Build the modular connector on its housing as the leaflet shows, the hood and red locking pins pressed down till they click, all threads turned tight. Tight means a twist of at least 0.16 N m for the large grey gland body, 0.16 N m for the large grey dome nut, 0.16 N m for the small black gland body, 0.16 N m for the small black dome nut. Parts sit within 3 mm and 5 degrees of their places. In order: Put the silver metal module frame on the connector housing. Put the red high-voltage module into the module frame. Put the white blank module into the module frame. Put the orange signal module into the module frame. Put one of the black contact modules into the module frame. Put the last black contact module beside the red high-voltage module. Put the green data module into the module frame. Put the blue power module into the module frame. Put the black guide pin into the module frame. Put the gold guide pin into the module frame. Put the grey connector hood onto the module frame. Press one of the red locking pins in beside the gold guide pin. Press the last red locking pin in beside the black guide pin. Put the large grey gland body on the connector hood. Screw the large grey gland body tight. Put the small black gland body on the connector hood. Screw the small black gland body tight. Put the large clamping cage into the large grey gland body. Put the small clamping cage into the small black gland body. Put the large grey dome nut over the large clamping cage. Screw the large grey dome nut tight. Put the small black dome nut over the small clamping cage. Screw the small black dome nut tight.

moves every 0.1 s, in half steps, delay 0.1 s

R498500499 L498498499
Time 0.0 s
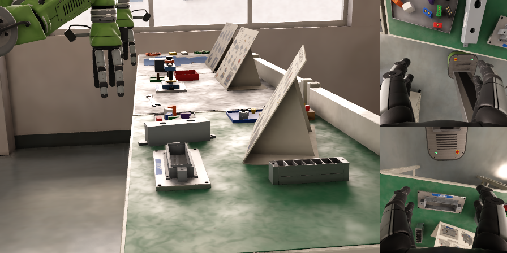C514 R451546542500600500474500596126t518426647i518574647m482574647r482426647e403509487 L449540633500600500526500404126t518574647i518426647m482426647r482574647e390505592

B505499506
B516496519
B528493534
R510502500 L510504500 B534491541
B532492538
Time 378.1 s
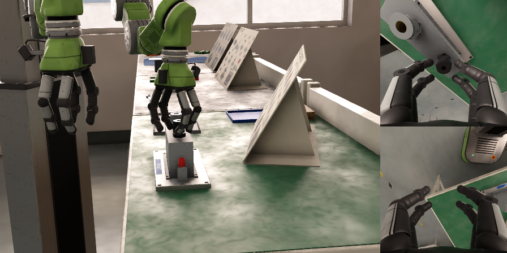C514 R445549469500600501527499596052t518466647i518534646m482534647r482467646e421505540 L489569533497600494589501455040t519528646i518472647m482473646r482527646e467521609

L514498500498392499500
L514498505500392500500
L513498506500390500500
L512498508498390499500
L511500512500392500500e500494500
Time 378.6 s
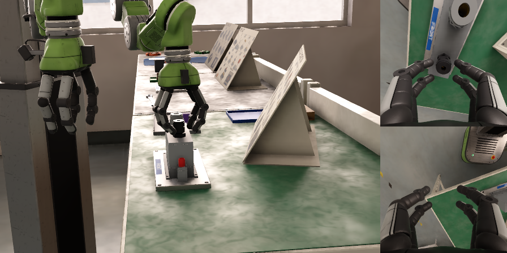C514 R445549469500600501527499596052t518466647i518534646m482534647r482467646e421505540 L493569534504600494585500553040t519528646i518472647m482473646r482528646e466518609

L509500516500392500500e500494500
L507498514500390500500e500492500
Re500500500 L503498517500390500500e500486500
L499498519500392500500
L498498518500392500500
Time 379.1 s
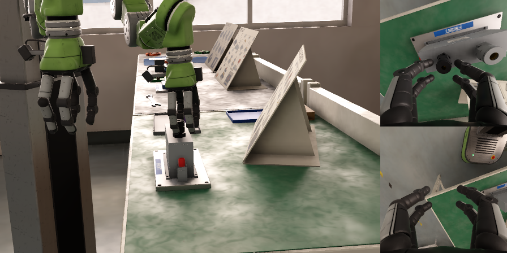C514 R445549469500600501527499596052t518466647i518534646m482534647r482467646e421505540 L495569537507600500498500600040t519528646i518472647m482473646r482528646e466515610

L493500517500390500500
L492498516500390500500
L488498514500390500500
L486498510500390500500
L484498509500394500500
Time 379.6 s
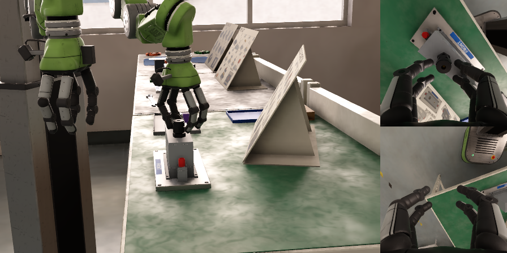C514 R445549469500600501527499596052t518466647i518534646m482534647r482467646e421505540 L493569541503600506413500549040t519528646i518472647m482473646r482528646e466509610

L486500507500408500500
L489500505500430500500
L494498501500462500500
L499498502500488500500e501504498
L499498502
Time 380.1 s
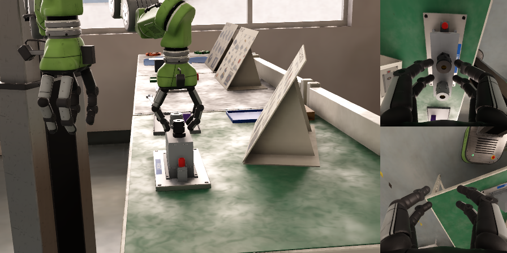C514 R445549469500600501527499596052t518466647i518534646m482534647r482467646e421505540 L491569542499600507401500489040t519528646i518472647m482473646r482528646e466507610

L498498503500500500500
hold
hold
Lt500498500i500503500m500502500r500498500
Lt500492500i500509500m500508500r500492500
Lt500489500i500512500m500512500r500489500
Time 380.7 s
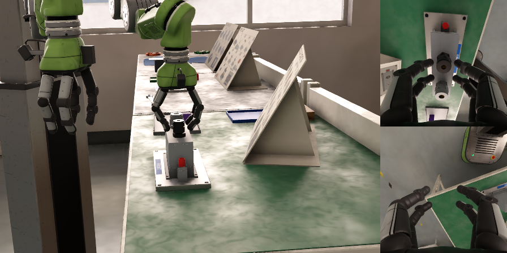C514 R445549469500600501527499596052t518466647i518534646m482534647r482467646e421505540 L490569542499600507401500488037t519527646i518474647m482474646r482527646e466507610

Lt500488500i500512500m500512500r500488500
Lt500498499i500505498m500504499r500496499
Lt500492496i500515493m500509495r500490495
Lt500486493i500524489m500516492r500484492
Lt500484493i500524489m500516492r500484492
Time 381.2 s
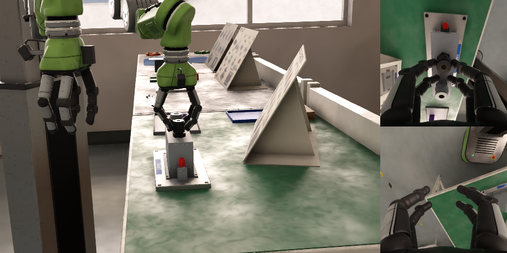C514 R445549469500600501527499596052t518466647i518534646m482534647r482467646e421505540 L491569542499600507401500488023t519520646i518481647m482489643r482512643e466507610

L499498502498504499500t500482493i500526489m500512495r500488495
L503498502498528499500
L506498502500556500500
L510498500500582500500
L512498496500600500500
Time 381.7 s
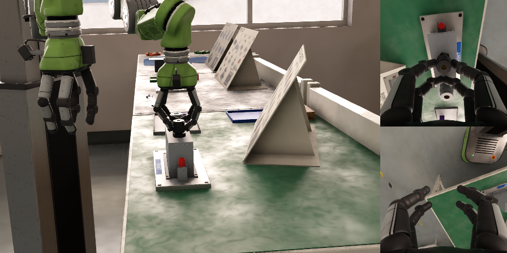C514 R445549469500600501527499596052t518466647i518534646m482534647r482467646e421505540 L492569542501600507402500517022t519519646i518481646m482494641r482506641e466509610

L512498493500608500500
Re500498500 L510498492500610500500e501526498
L507498490500610500500
L503498488500610500500
L502498487500610500500
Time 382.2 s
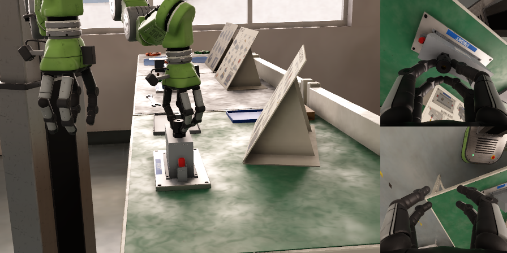C514 R445549469500600501527499596052t518466647i518534646m482534647r482467646e421505540 L495569539506600503463500593022t519519646i518481646m482494641r482506641e466515610

L499498487499610502500
L493498488499610502500
L491498489498610499500
L488498492498610499500
L487498494500610500500
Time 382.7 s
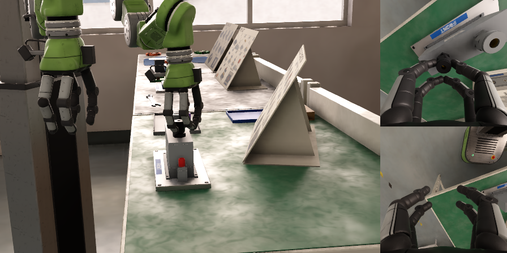C514 R445549469500600501527499596052t518466647i518534646m482534647r482467646e421505540 L495570534506600496561500580022t519519646i518481647m482494641r482506641e466518610

L485498497500610500500
L484498499500610500500
L483498503500610500500
L484498506500610500500
Re501498498 L484498509501610498500e502514494
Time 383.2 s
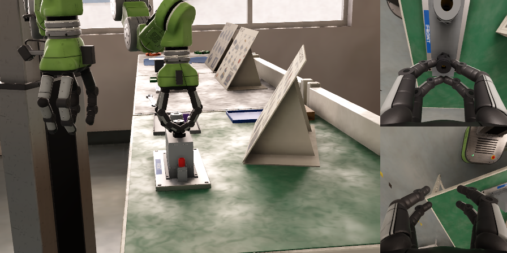C514 R445549469500600501527499596052t518466647i518534646m482534647r482467646e421505540 L491570533499600493599500489022t519519646i518481647m482494641r482506641e466521609

L485498511501610498500
L487498515500610500500
L490498518502610501500
L495498518503610499500
L496498519500606500500
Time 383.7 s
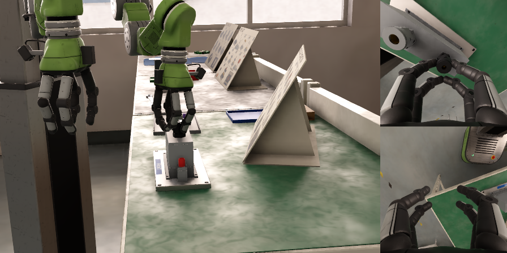C514 R445549469500600501527499596052t518466647i518534646m482534647r482467646e421505540 L487570535493600497541500409022t519519646i518481646m482494641r482506641e467523608

L499498516500590500500
L501498513500572500500
L502498508500540500500
hold
hold
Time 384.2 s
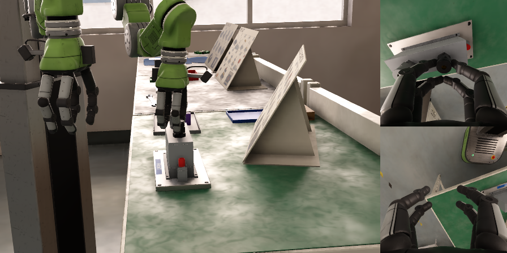C514 R445549469500600501527499596052t518466647i518534646m482534647r482467646e421505540 L487570538493600501479500402022t519519646i518481646m482494641r482506641e467524608

L501498503500502500500t500486495i500520493m500507497r500493497
L501498503500504500500t500495499i500507498m500503499r500497499
L501498503501500498500t500501500i500499500m500499500r500501500
L501498503499496497500t500501500m500499500r500501500
Lt500501500i500499500m500498500r500502500
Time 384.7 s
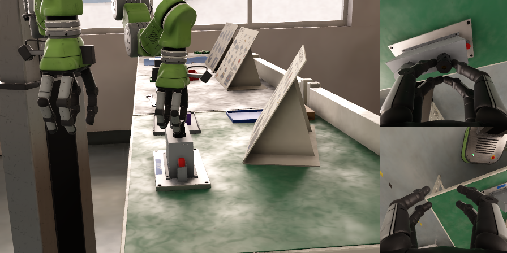C514 R445549469500600501527499596052t518466647i518534646m482534647r482467646e421505540 L487570538493600502478500402026t519521647i518479647m482493642r482507642e467524608

L499500502500494500500t500502500i500498500m500498500r500502500
L498500499500472500500t500505499i500495499m500492501r500508501
L498498496499446502500t500508499i500493499m500485503r500515503
L498498492499420502500t500505500i500495500m500485504r500515504
L501500488500400500500t500501500m500488503r500511503
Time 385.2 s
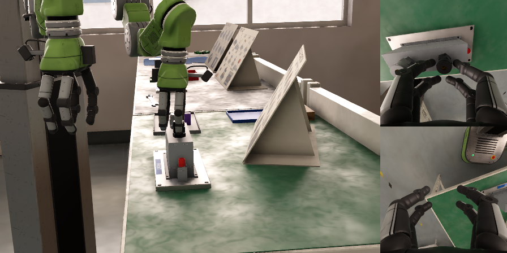C514 R445549469500600501527499596052t518466647i518534646m482534647r482467646e421505540 L487569537493600499507500400038t519528646i518474646m482482644r482518644e467523609

L503498488500394500500r500507501
L507498490500392500500
L510498492500392500500m500498501r500502501e500498500
L512500493500392500500
L514498497500392500500m500499500
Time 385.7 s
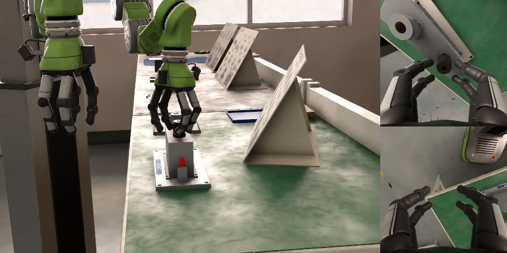C514 R445549469500600501527499596052t518466647i518534646m482534647r482467646e421505540 L489570533496600494588501453040t519528646i518472647m482473647r482528647e467522609

L514498500498392499500
L515498503498392499500
L513500506500394500500
L512498511500394500500
L511498512500392500500e499492502
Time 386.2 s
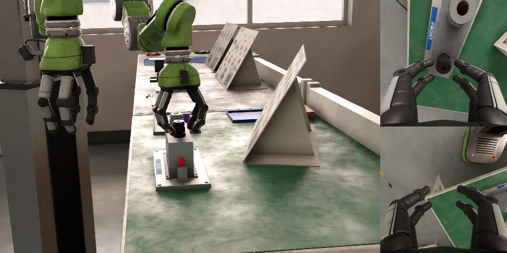C514 R445549469500600501527499596052t518466647i518534646m482534647r482467646e421505540 L493570533503600494586500550040t519528646i518472647m482472647r482528647e466519610

L508498513500392500500e500494500
L507498514500390500500
L503498517500390500500
L499500519500392500500
L498500518500392500500
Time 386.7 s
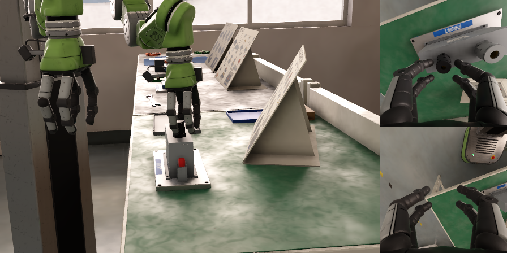C514 R445549469500600501527499596052t518466647i518534646m482534647r482467646e421505540 L495570537507600500502500600040t519528646i518472647m482472647r482528647e466515610

L496498517500392500500
L492498516500392500500
L488500514500392500500e500486500
L487498513500390500500e500488500
L486498510500390500500
